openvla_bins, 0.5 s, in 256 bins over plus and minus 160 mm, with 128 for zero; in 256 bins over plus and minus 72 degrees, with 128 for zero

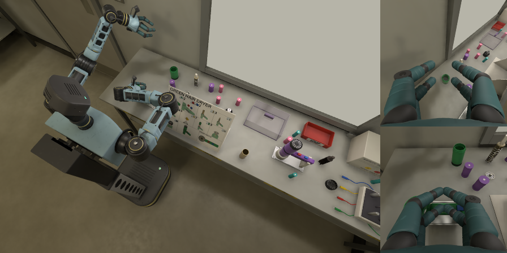R -309 -259 1270, 36 -34 87, 88 42 -20, 0, tips 19 -7 131, 19 6 131, -19 6 129, -19 -6 129. L -221 -547 1091, 78 3 63, 29 87 -40, 30, tips 19 23 131, 19 -23 131, -19 -23 131, -19 23 131. Base. Camera 1997, -2 -41 -91

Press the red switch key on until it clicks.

143 124 72 128 129 130 109 128 103 130 128 156 130 128 154 130 128 102 130 128 128 128 128 128 128 68 128 128 128 128 128 128 128 128 128 128 128 128 128 128 128
